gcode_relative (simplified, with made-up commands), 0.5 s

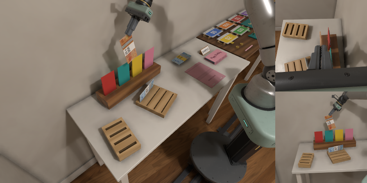R 663 -178 377, 49 48 -73, 70 -71 0, 2. Base. Camera 635 512 726, -1 -69 -73, -100 2 -1

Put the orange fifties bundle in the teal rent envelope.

G91 G1 X51.6 Y-12.0 Z-23.4 A-0.4 B0.6 C0.3 S0.0
